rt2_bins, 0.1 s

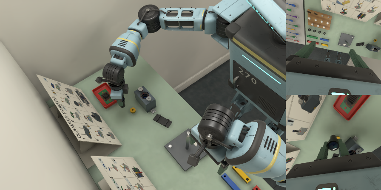R 520 -391 132, 1 0 -100, -65 -76 0, 33. L 486 116 405, 0 0 -100, 0 -100 0, 110. Base. Camera 761 294 1208, -26 -50 -83, -81 58 -9

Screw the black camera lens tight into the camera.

0 111 131 137 128 128 168 207 128 128 128 128 128 128 0 128 128 128
